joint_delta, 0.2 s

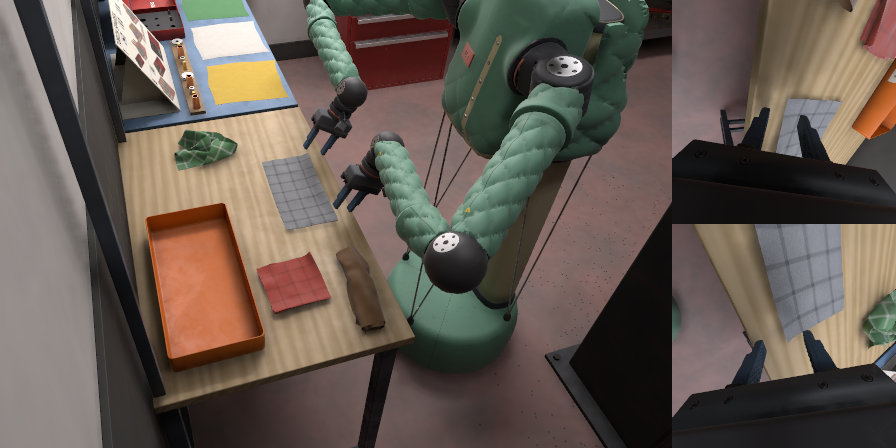R joints 60 54 -91 141 -151 87 2, 537 -164 888, 50 0 -87, 86 -5 50, 53. L joints 79 42 -111 139 32 -86 18, 532 97 888, 51 0 -86, 86 5 51, 40. Torso joints 733. Base. Camera 967 1176 2011, -25 -65 -72, -95 31 5

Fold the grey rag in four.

R506496538498578520551503 L493502536508549488552505 B500500500
